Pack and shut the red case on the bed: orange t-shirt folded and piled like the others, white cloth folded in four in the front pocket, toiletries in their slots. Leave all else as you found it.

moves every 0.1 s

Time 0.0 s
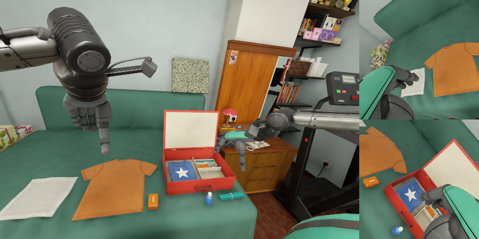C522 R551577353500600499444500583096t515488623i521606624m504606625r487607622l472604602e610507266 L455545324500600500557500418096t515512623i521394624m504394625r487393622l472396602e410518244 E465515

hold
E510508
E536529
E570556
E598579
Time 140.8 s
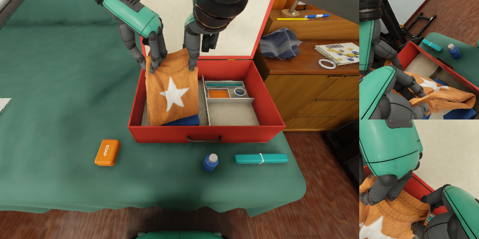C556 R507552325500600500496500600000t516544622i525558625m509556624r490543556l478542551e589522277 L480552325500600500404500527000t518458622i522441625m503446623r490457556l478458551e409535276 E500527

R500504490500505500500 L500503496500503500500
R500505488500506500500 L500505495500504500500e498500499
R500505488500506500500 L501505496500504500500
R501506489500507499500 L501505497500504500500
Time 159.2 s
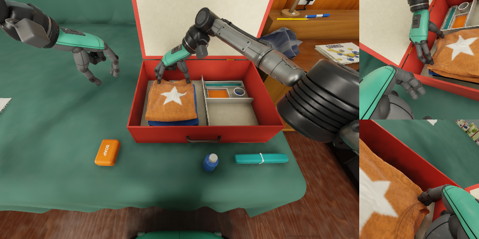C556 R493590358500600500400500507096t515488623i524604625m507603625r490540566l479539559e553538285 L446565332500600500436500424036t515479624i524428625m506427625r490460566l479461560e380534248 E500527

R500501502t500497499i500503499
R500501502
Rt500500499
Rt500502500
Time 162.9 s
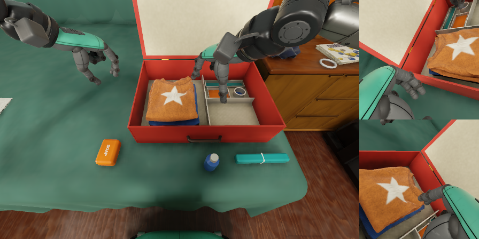C556 R519565322499600500444500583096t515489623i523603625m507606625r490540566l479539559e608527262 L446565332500600500436500424036t515479624i524428625m506427625r490460566l479461560e380534248 E500527

B499525500
B499534500
B498542499
B498549499
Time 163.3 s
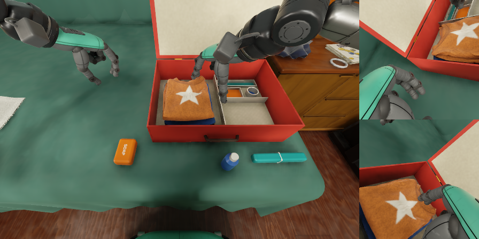C556 R519565322499600500444500583096t515489623i523603625m507606625r490540566l479539559e610527262 L446565332500600500436500424036t515479624i524428625m506427625r490460566l479461560e382534248 E500527

B498555499
B497560500
B497565500
B497569499
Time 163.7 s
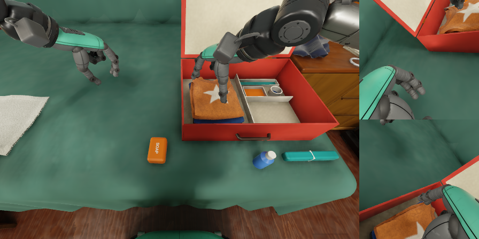C556 R519565322500600500444500583096t515489623i523603625m507606625r490540566l479539559e608527262 L446565332500600500436500424036t515479624i524428625m506427625r490460566l479461560e380534248 E500527

B497571499
B497572499
B497572500
B497571499
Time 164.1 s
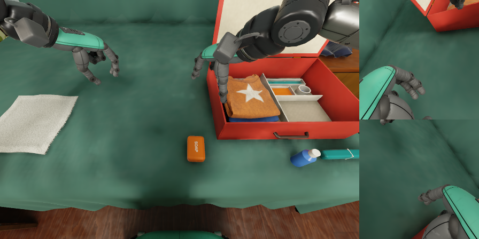C556 R519565322500600500444500583096t515489623i523603625m507606625r490540566l479539559e608527262 L446565332500600500436500424036t515479624i524428625m506427625r490460566l479461560e380534248 E500527

B497568500
B497565499
B497560500
B498554499
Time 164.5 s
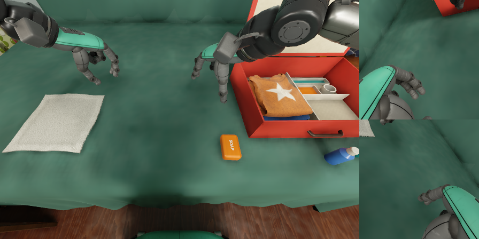C556 R519565322500600500444500583096t515489623i523603625m507606625r490540566l479539559e611527262 L446565332500600500436501424036t515479624i524428625m506427625r490460566l479461560e383534249 E500527

B498548500
B498540500
B498532500
B499523500
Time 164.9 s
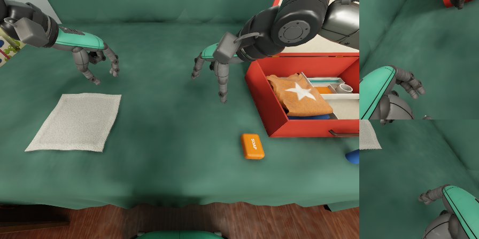C556 R519565322500600500444500583096t515489623i523603625m507606625r490540566l479539559e610527263 L446565332500600500436501424036t515479624i524428625m506427625r490460566l479461560e382534248 E500527

B500515499
hold
hold
hold
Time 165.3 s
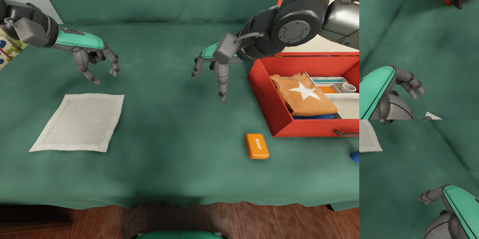C556 R519565322500600500444500583096t515489623i523603625m507606625r490540566l479539559e608527262 L446565332500600500436500424036t515479624i524428625m506427625r490460566l479461560e380534248 E500527

hold
hold
hold
hold
R499500499500499500500t500501501i500501500 L500500500500501500500t500501500i500499500m500499500
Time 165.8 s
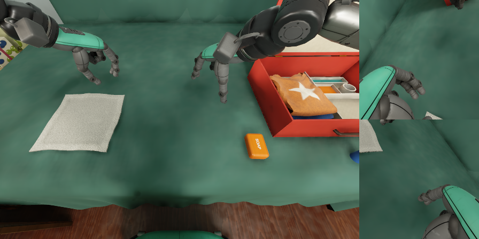C556 R519565322500600500444500583096t515489623i523603625m507606625r490540566l479539559e608527262 L446565332500600500436500424036t515479624i524428625m506427625r490460566l479461560e380534248 E500527

R489505493500495500500t500507501i500495500m500494500 L497503503500505500500t500503500i500497500m500497500
R479510487500491500500t500511501i500489500m500489500 L494506506500509500500
R472514483500487500500t500513500i500488500m500489500 L492509507500512500500
R469516481500486500500t500511500i500489500m500488500 L491511508500513500500
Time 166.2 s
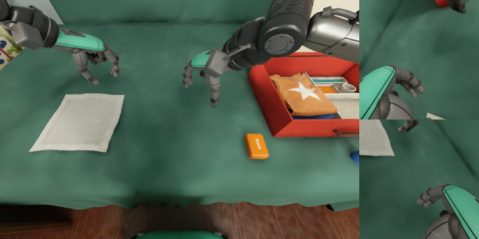C556 R513568318500600500437500577083t515498625i523595625m507597625r490540566l479539559e605529265 L445567334500600500429500430041t515482624i524425626m506425625r490460566l479461560e381535250 E500527

R465517480500485500500t500511500i500488500m500488500 L491511509500514500500
R463517480500485500500t500513500i500488500m500488500e481507515 L491512509500515500500
R461517481500484500500t500511500i500490500m500488500e479506516 L491514509500515500500
R460517481500484500500t500505500i500499500m500498500e476508517 L492514509500515500500
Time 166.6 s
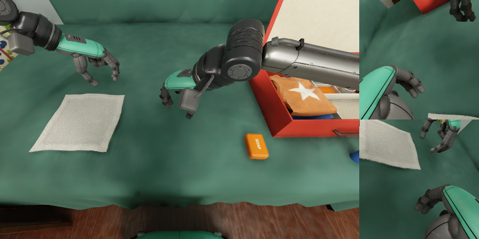C556 R496576309500600500419500559050t515515625i523578625m507581626r490540566l479539559e597532271 L440573338500600500414500448042t515482624i524425626m506424625r490460566l479461560e384538253 E500527

R459519481500484501500t501515498i500493499m500493498r500500498l500500498e472511517 L492515509500514500500
R458518483500485501500t500501500i500498500m500496500r500500501l501500500 L493515509501514500500
R457517485501485500500t500506499i500495499m500494499r500499500 L494516509501514500500
R456517486501485500500t499495501i500501501m500500501r500500501l500500501 L495516508500513500500
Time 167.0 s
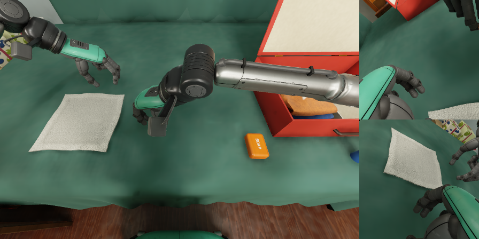C556 R478583302500600500408500540038t515522624i523574625m506575625r490540566l479539559e584536278 L438579342500600500406500467042t515482624i524425626m506424625r490460566l479461560e388541258 E500527

R457517489500486501500i500501500 L496517507500512500500
R458516491500487501500e462508510 L497517507500511500500
R459514492500488501500e461506508 L498517507500510500500
R459513493500489501500e461506505 L499517506500509501500
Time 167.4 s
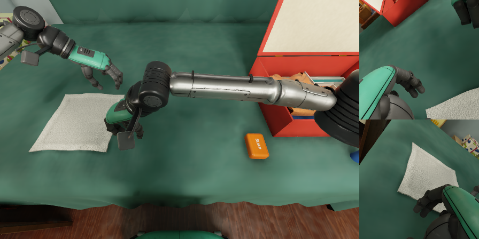C556 R460590298500600500402500521042t515519625i523575625m507575626r490540566l478539559e568540283 L436587345501600500401501483042t515482624i524425626m506424625r490460566l479461560e394543263 E500527

R461513494500490500500 L499516505501508501500
R463512495501491500500 L499515505501508500500
R466511496501492501500 L499516504500507500500
R468510497500493501500 L500515504500506500500
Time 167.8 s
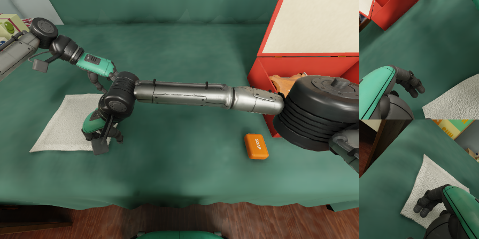C556 R445596296500600500400501507042t515519625i523575625m507575626r490540566l478539560e552544283 L436595347500600500400500495042t515482624i524425626m506424625r490460566l479461560e399545267 E500527

R471507498500494501500 L500513503500504500500
R475506498500496501500 L500510502500504500500
R486504499501498500500 L499506501
R495501500501499500500
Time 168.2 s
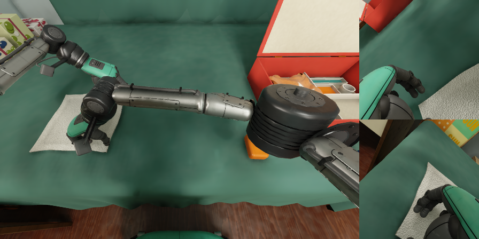C556 R435599295500600500400500500042t515519625i523575625m507575626r490540566l478539560e541546281 L436599348501600500400501500042t515482624i524425626m506424625r490460566l479461560e403546270 E500527

hold
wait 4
L500499500
hold
hold
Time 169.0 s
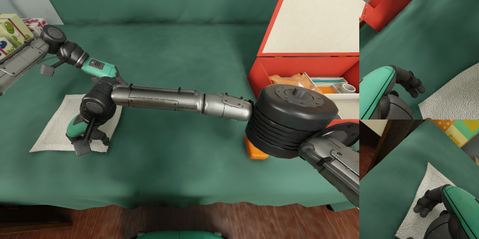C556 R434599295500600500400500500042t515519625i523575625m507575626r490540566l478539560e541546281 L436599348500600500400500500042t515482624i524425626m506424625r490460566l479461560e403546270 E500527

R501503501 L499503500
R501507501 L498508500
R500509502 L497511500
R500508502 L497510500
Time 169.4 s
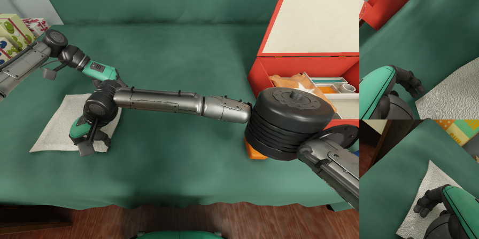C556 R435602296500600500400500500042t515519625i523575625m507575626r490540566l478539560e541547281 L434603348500600500400500500042t515482624i524425626m506424625r490460566l479461560e404547270 E500527

R500505501
hold
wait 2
L500500500
R500501500 L500501500
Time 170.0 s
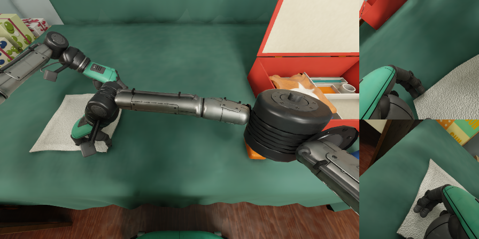C556 R435603296500600500400500500042t515519625i523575625m507575626r490540566l478539560e541548281 L434603348500600500400500500042t515482624i524425626m506424625r490460566l479461560e404548270 E500527

R500502500 L500502499
R500503500 L500503499
R500503499 L500503500
R500503499 L500503500
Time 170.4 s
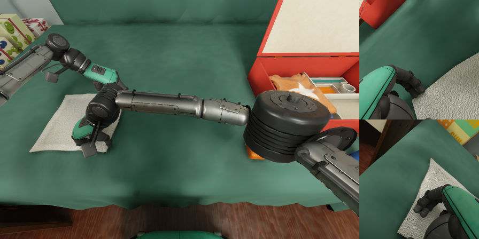C556 R435604296500600500400500500042t515519625i523575625m507575625r490540566l478539560e541548281 L434605348500600500400500500042t515482624i524425626m506424625r490460566l479461560e404548270 E500527

R501504499 L500503500
L500504500
Ri501501501 L500504500
R500504500 Lt499499500
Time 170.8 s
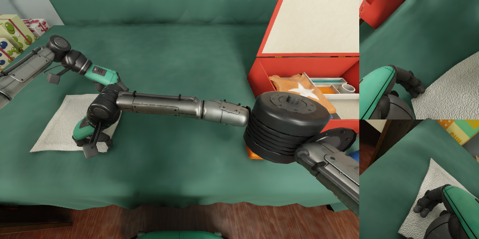C556 R434605297499600501400499500041t515519625i523575625m506575625r490540566l478539560e541549281 L434606348500600500400500500042t515482624i524425625m506425625r490460566l479461560e405549270 E500527

Li500499500
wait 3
Ri501502500
R501503500
Ri501503500m499502500 Lt499498501
Li500498500
hold
Rt500502500i500499501m500499501 Lt499497499i500501500m500502500
R500503500t501506499i500499500m500499500 L499504500t500493499i500503500r500500499
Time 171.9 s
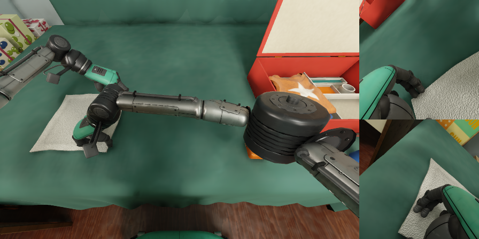C556 R434605297499600500400499500042t515519625i524575625m506576625r490540566l478539560e541549281 L434605348500600500400500500042t515482625i524424625m506425625r490460566l479461560e404548270 E500527

R499504500t501512498i500496499m500496499r500500498l501500498 L498504500t500488498i500505500m500505499r500500497l500500498
R499504500t501519496i499491498m500492498r500500497 L498503500t501479496i499509499m500508498
R499503500t502523493i499488498m500489497r500500497l501500497 L498503500t502471491i499514497m499513496r500500497l501500497
R499503500t502521493i499487498m500488497r500500497 L498503500t503474491i499514496m499513496r500500497
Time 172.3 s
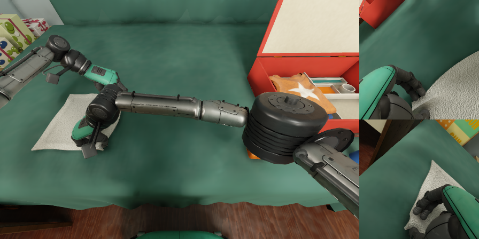C556 R434605296499600500400499500015t516538621i523568624m506568623r490540563l479539557e540549280 L434606348500600500400500500014t516463621i523433624m506433623r490460563l479461557e405548270 E500527

R499503500i499489498m500491498r500500497l501500498 L497502499t501486495i499510498m500509498r500500497l501499498
R499503500t500505499r500500497l500500498 L497502499t500496500m500505500r500500497l500500498
R499504500t500502500m500496500r500500497l500500498 L497503500t500498500r500500497l500500498
Rt500501500i500494499m500497500l500500498 L497503500t500498500i500506499l500500498
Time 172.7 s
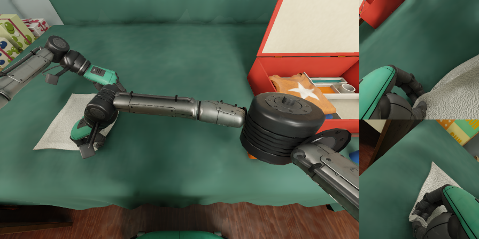C556 R433605296499600500400499500002t516545619i523563624m506561622r490540560l479539554e539549280 L433606348501600500400501500003t517456620i523437624m506439623r490460560l479461554e405549270 E500527

R499504500t500502500i500493499m500497500r500501497l500501498 L496504500t499499500m500503500r500499498l500499498
R499504500m500497500l500501498 L496504500i500505499r500499498l500499498
R499504500t501506498i499493498m500496499 L496504499t500496499i499507499m500504499
R499504500t501510497i499491498m500494498r500501499l500501499 L495504499t500490497i499509498m500507498r500499499l500499499
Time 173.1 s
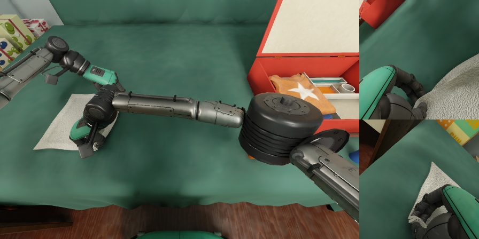C556 R432605297499600500400499500002t516544620i523561624m506559623r490541557l479540552e538549280 L433606348501600500400501500004t517457620i523437624m506439623r490460557l478460552e404549270 E500527

R498504500t502514495i499490497m499493497 Lt501487495i499511497m500509497
R498504500t503519491i498487496m499490496r499502499l500501499 L495505500t502482491i498515495m500511495r500498499
R498504499t503521490i498486495m499489495 L495505500t502480490i498516494m499513494
R498504499i498486495m500489495 L494504500t502479489i498517494
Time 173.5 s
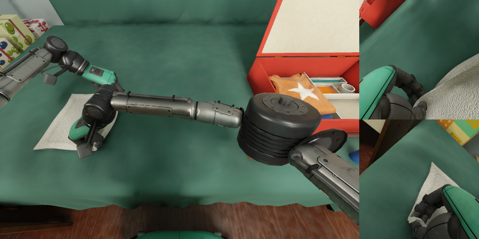C556 R431605297499600500400499500000t516544620i523559624m506558623r490542556l478542551e537549280 L432606348501600500400501500001t517455620i523438625m506440624r490458556l478459551e404548271 E500527

R497504500t503522489i498486495m500489495 Lr499499499
R497504499i498486495m500488495 L495505499t502479489m500514494
R498504499t503522489 L495505499i497517494
Rt503523488i498485494m499487494 L495504499t502478489i497518494
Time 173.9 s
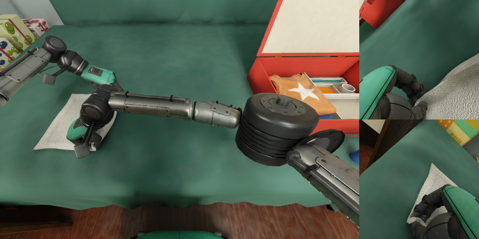C556 R431605297499600500400499500000t516545621i524558624m507558624r490543556l478542551e536549280 L431606348501600500400501500001t518455621i524438625m507441624r490457556l478459551e404548270 E500527

Ri497485494 Lm499514493
Lt501477488i496518493
R500503499 Li496519493m498515493
L497505500
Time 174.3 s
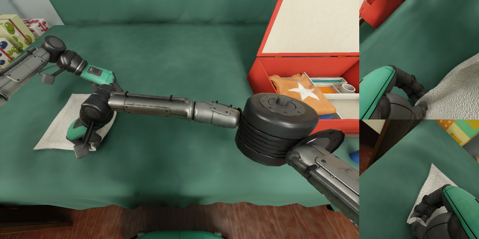C556 R430604296499600500400499500000t516545621i523558625m506558624r490543556l478542551e536549280 L431606348501600500400501500001t518455621i524438626m506441624r490457556l478459551e404548270 E500527

R500504500 Lm499515493
Lt501477488
hold
hold
R503500500 L500501499
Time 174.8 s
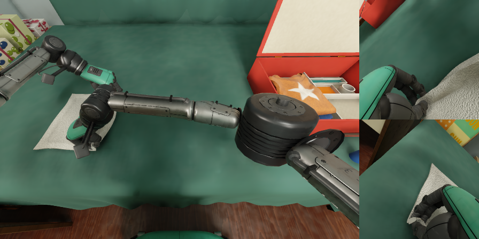C556 R430605296499600500400499500000t516545621i523558625m506558624r490543556l478542551e536549280 L431606348501600500400501500000t519455621i525438626m505444624r490457556l478459551e404548271 E500527

R507496500 L504497499m500513493
R510493500m499486494 L508493500t501476487
R511491500 L511490500i496519493
R513492500i498484494 L513491500
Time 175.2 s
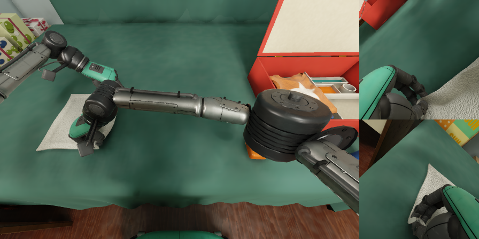C556 R435601296500600500400500500000t516545621i523558625m505558624r490543556l478542551e540548281 L434602348500600500400500500000t519455621i525440626m505445623r490457556l478459551e404548270 E500527

R514495499t504524488 L514495500
R517498500 L517498500m501512494
R519499500t503525487m500486493 L519498500i495519492
R520499500i496483493 L520498500t501475487m500513493
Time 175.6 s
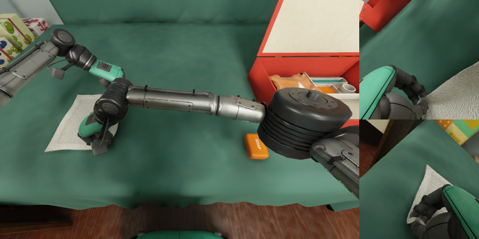C556 R441600296500600500400500500000t517545621i524558625m505557624r490543556l478542551e548548282 L441601348500600500400500500000t519455621i525440626m507445624r490457556l478459551e405548270 E500527

R521498499 L521498500m498513493
R523498499 L523499500
R525499500t503525487e525497501 L525499499
R527499500 L526499499i497520492
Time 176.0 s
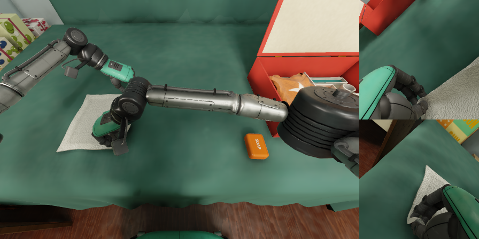C556 R452600296500600501400500500000t516545621i523559625m504557624r490543556l478542551e557547282 L451601348500600500400500500000t518454621i523439626m505445624r490457556l478459551e407549271 E500527

R528499500 L527499500
R529499499 L529499500
R530499499 L530499500e510499506
R531499500 L532499500e511498507
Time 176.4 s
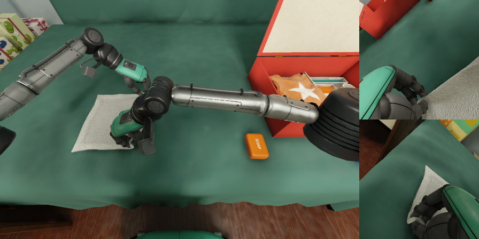C556 R464599296500600500400500500000t516545621i523559625m504557624r490543556l478542551e569547281 L464600348500600500400500500000t519454621i524439626m505446623r490457556l478459551e411550273 E500527

R532499500 L532498500
R533500500 L533499500
R534500500e530495490 L533499500
R534500500 L534500500
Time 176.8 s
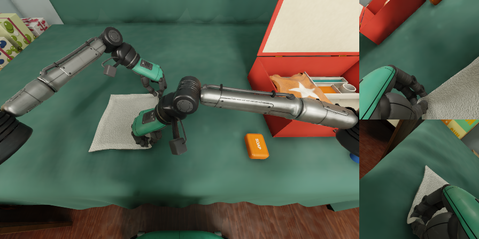C556 R478599296500600500400500500000t516545621i523559625m504557624r490543556l478542551e582546277 L478600348500600500400500500000t519454621i524439626m505446623r490457556l478459551e417550276 E500527

R533499500 L534499500
R533499499 L533500499
R533500499 L532500500
R532500500 L531499500
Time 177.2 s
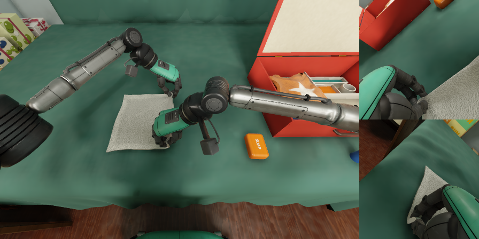C556 R492599296500600500400500500000t516545621i523559625m504557624r490543556l478542551e594545271 L492600348500600500400500500000t519454621i525439626m505446623r490457556l478459551e425550279 E500527

R530500500 L530499500
R528500500 L528500499
R524500500e517493487 L525500500
R515500500 L515499500
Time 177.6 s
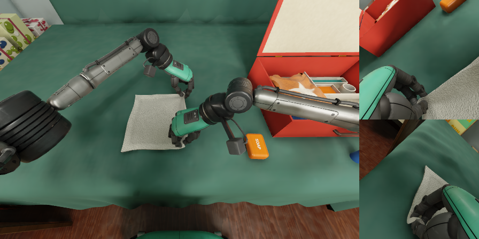C556 R502599296500600500400500500000t516545621i523559625m504557624r490543556l478542551e603544264 L502600348500600500400500500000t519454621i525439626m505446623r490457556l478459551e434550281 E500527

L505499500
hold
hold
hold
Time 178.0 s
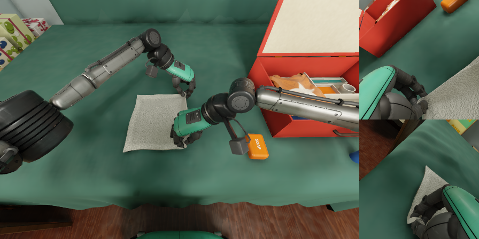C556 R504599296500600500400500500000t516545621i523559625m504557624r490543556l478542551e604543263 L503600348500600500400500500000t519454621i525439626m505446623r490457556l478459551e435549281 E500527

R498495500500500499500 L499495500
R496490500500500498500 L497490500500500499500
R494488501500500497500 L496487500500500498500
R494488500500500497500 L495487500500500497500e490496501
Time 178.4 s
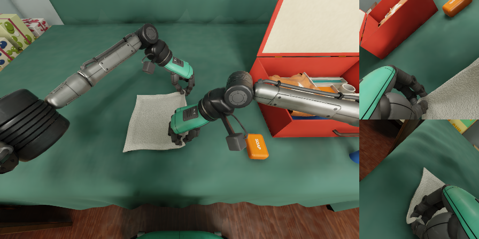C556 R502595296503600500400503500000t516545621i523559625m504557624r490543556l478542551e602542265 L502596348502600500400502500000t519454621i525439626m505446623r490457556l478459551e433549281 E500527

R492488500500500497500 L494487500500500497500
R491488500500500497500 L492487500500500497500
R489487500500500496500 L490487499500500496500
R488486500500500496500 L488487499500500496500
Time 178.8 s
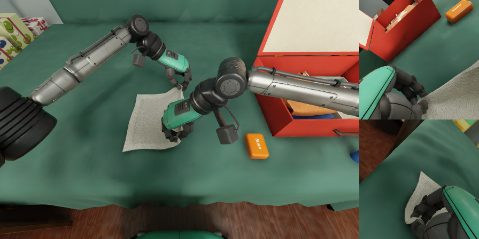C556 R498590296508600500400508500000t516545622i523559625m504557624r490543556l478542551e598539269 L499590348508600500400508500000t519454621i525439626m505446623r490457556l478459551e428547281 E500527

R485487500500500495500 L485488499499500495500
R484488500500500495500 L484489500499500495500
R483492499500500495500 L483493500500500495500
R483494499500500495500e479491513 L484494500500500494500
